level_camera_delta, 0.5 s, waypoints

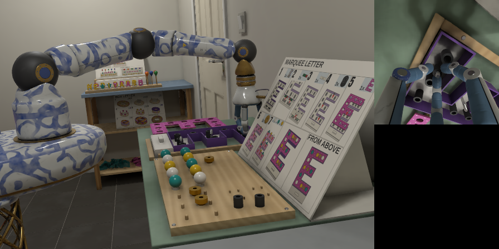R 176 286 1143, 2 100 0, -99 2 -16, 16, tips 0 -15 146, 14 9 146, -14 8 146. Base. Camera 304, -2 21 98, 100 7 0

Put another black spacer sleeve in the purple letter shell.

R453449486500500501511t500494500i504502501m496502501 B500500500
